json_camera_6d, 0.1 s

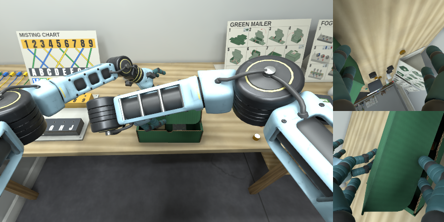R -42 -6 550, 41 -6 91, 32 94 -8, 88, tips 19 -54 131, 19 51 131, -19 54 131, -19 -54 131. L -27 -106 708, 58 18 79, -3 -97 25, 107, tips 19 62 131, 19 -62 131, -19 -61 131, -19 62 131. Base. Head 0 48. Camera 559, 0 -66 -75
{"right": {"position": [-0.042, -0.006, 0.550], "rotation": [0.855, -0.326, -0.403, 0.322, 0.943, -0.079], "gripper": 0.088, "thumb": [0.019, -0.054, 0.131], "index": [0.019, 0.051, 0.131], "middle": [-0.019, 0.054, 0.131], "ring": [-0.019, -0.054, 0.131]}, "left": {"position": [-0.027, -0.106, 0.708], "rotation": [-0.811, 0.171, 0.560, -0.034, -0.968, 0.247], "gripper": 0.107, "thumb": [0.019, 0.062, 0.131], "index": [0.019, -0.062, 0.131], "middle": [-0.019, -0.061, 0.131], "ring": [-0.019, 0.062, 0.131]}, "base": [0.000, 0.000, 0.000], "head": [0.000, 0.844]}

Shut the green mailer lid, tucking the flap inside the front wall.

{"right": {"position": [-0.039, -0.017, 0.558], "rotation": [0.856, -0.297, -0.423, 0.256, 0.955, -0.152], "gripper": 0.088, "thumb": [0.019, -0.054, 0.131], "index": [0.019, 0.052, 0.132], "middle": [-0.019, 0.045, 0.132], "ring": [-0.019, -0.054, 0.130]}, "left": {"position": [-0.027, -0.104, 0.708], "rotation": [-0.812, 0.173, 0.557, -0.036, -0.968, 0.249], "gripper": 0.111, "thumb": [0.019, 0.062, 0.131], "index": [0.019, -0.066, 0.129], "middle": [-0.019, -0.067, 0.129], "ring": [-0.019, 0.062, 0.131]}, "base": [0.000, 0.000, 0.000], "head": [0.001, 0.842]}
